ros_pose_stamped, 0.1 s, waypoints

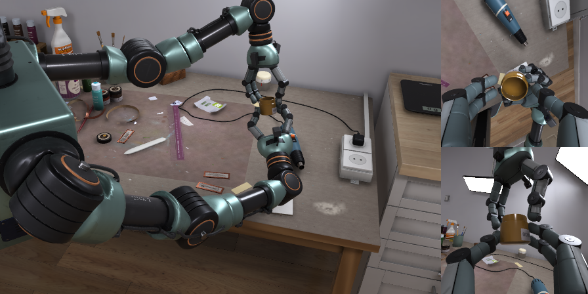R 700 86 977, 38 84 39, 87 -47 17, 36, tips 0 -27 145, 12 27 147, -12 26 147. L 702 98 1009, 5 -26 -97, 34 -90 26, 53, tips 0 36 145, 12 -34 147, -12 -35 147. Camera -9 -773 1627, 45 69 -57, 85 -52 4
right_pose: {position: {x: 0.6997, y: 0.0856, z: 0.9771}, orientation: {x: -0.433, y: -0.341, z: -0.739, w: 0.387}}
right_gripper: {position: 0.0362}
right_thumb: {thumb_x: 0.0000, thumb_y: -0.0268, thumb_z: 0.1452}
right_index: {index_x: 0.0115, index_y: 0.0266, index_z: 0.1465}
right_middle: {middle_x: -0.0115, middle_y: 0.0263, middle_z: 0.1466}
left_pose: {position: {x: 0.7016, y: 0.0982, z: 1.0087}, orientation: {x: 0.976, y: 0.175, z: 0.002, w: 0.132}}
left_gripper: {position: 0.0532}
left_thumb: {thumb_x: 0.0000, thumb_y: 0.0356, thumb_z: 0.1453}
left_index: {index_x: 0.0115, index_y: -0.0344, index_z: 0.1471}
left_middle: {middle_x: -0.0115, middle_y: -0.0349, middle_z: 0.1467}

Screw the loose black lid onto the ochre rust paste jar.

right_pose: {position: {x: 0.6999, y: 0.0866, z: 0.9780}, orientation: {x: -0.433, y: -0.347, z: -0.737, w: 0.387}}
right_gripper: {position: 0.0222}
right_thumb: {thumb_x: 0.0000, thumb_y: -0.0025, thumb_z: 0.1363}
right_index: {index_x: 0.0115, index_y: 0.0067, index_z: 0.1406}
right_middle: {middle_x: -0.0115, middle_y: 0.0069, middle_z: 0.1407}
left_pose: {position: {x: 0.7003, y: 0.0990, z: 1.0073}, orientation: {x: 0.976, y: 0.173, z: 0.003, w: 0.133}}
left_gripper: {position: 0.0534}
left_thumb: {thumb_x: 0.0000, thumb_y: 0.0354, thumb_z: 0.1453}
left_index: {index_x: 0.0115, index_y: -0.0348, index_z: 0.1471}
left_middle: {middle_x: -0.0115, middle_y: -0.0353, middle_z: 0.1467}
